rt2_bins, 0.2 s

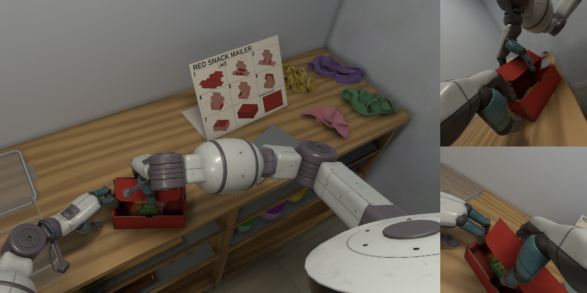R 710 88 126, 2 0 -100, 100 -9 2, 90, tips 24 6 154, 28 120 153, 6 115 154. L 720 219 73, 22 -47 -85, -37 77 -52, 50, tips 22 -24 153, 31 -94 155, 6 -95 154. Base. Camera 115 306 1034, 52 -41 -75, -53 -84 10

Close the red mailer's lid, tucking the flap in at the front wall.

0 120 129 116 128 128 128 92 128 128 128 128 128 128 128 128 128 128 129 134 128 128 128 144 128 129 128 128 128 128 128 128 128 128 128 128
